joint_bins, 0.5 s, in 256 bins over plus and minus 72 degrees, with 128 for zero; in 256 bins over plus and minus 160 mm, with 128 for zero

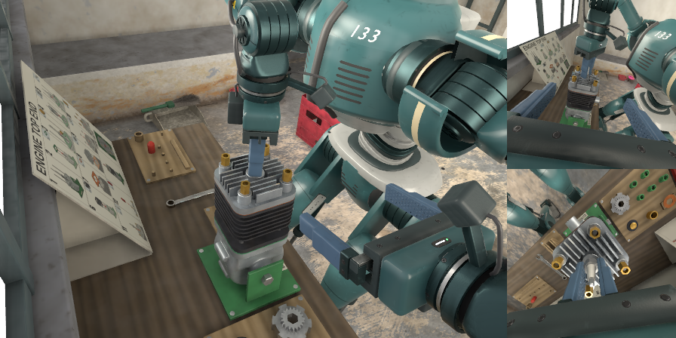R joints 126 -5 -106 95 126 -71 116, 326 105 997, 1 0 -100, 45 89 1, 20. L joints 133 104 -123 111 -22 84 -76, 311 305 1073, 1 -97 -26, -100 0 0, 110. Torso joints 338. Base. Camera 563 511 1366, -39 -67 -63, -89 45 6

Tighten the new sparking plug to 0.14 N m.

138 124 119 128 140 136 183 34 128 128 128 128 128 128 128 254 128 128 128 128
